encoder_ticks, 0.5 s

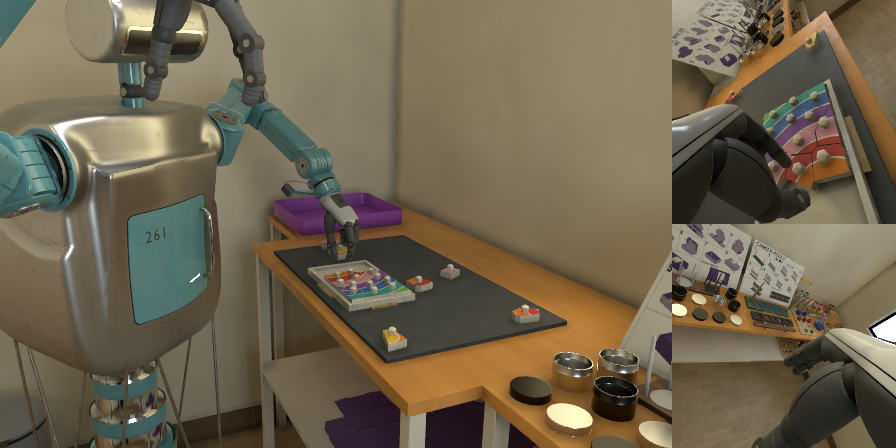R joints 123 53 -55 93 83 -115 36, 467 -322 474, 0 0 -100, 100 0 0, 96, tips 15 -12 123, 21 106 124, 4 106 125. L joints 71 120 -92 140 74 -26 6, 292 399 77, 0 0 -100, -94 34 0, 16, tips 15 -25 124, 15 -69 125, 7 -43 70. Torso joints 270. Base. Camera 810 -779 496, -40 88 -26, 91 41 0
3448,2646,1422,3107,2991,743,2463,96,15,-12,123,21,106,124,4,106,125,2853,3416,999,3641,2889,1758,2115,16,15,-25,124,15,-69,125,7,-43,70,270,0,0,2048

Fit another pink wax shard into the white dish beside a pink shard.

3448,2646,1421,3106,2990,743,2462,96,15,-12,123,21,106,124,4,106,125,3044,3606,875,3592,2639,1585,2597,16,15,-25,124,15,-68,125,6,-44,75,270,0,0,2048
